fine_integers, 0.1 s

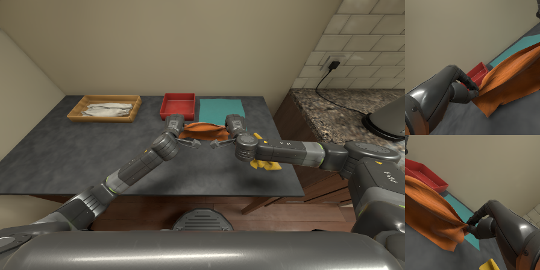R 494 -122 101, 53 0 -85, 85 6 52, 0, tips 15 38 125, 22 50 126, 8 53 127, -13 47 122, -27 49 110. L 495 101 99, 52 0 -85, -85 7 -52, 0, tips 16 -39 125, 22 -48 125, 8 -51 126, -13 -47 122, -28 -49 109. Base. Head 0 53. Camera 67 0 593, 60 0 -80, 0 -100 0
49373,-12234,10062,18391,19625,5218,0,1486,3822,12491,2212,5047,12575,783,5267,12655,-1273,4691,12174,-2727,4899,10961,49540,10062,9945,-18308,19702,-5164,0,1593,-3914,12506,2202,-4842,12509,771,-5058,12649,-1256,-4734,12207,-2798,-4879,10948,0,0,0,5,9182

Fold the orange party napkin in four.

49151,-12241,9817,18379,19593,5255,58,2020,7553,10526,1812,2805,11455,526,3988,11970,-1275,4735,12179,-2718,4896,10961,49301,10132,9664,-18282,19671,-5196,0,1945,-7653,10564,1817,-2906,11526,509,-3882,11992,-1256,-4728,12208,-2789,-4877,10948,-1,3,0,5,9173
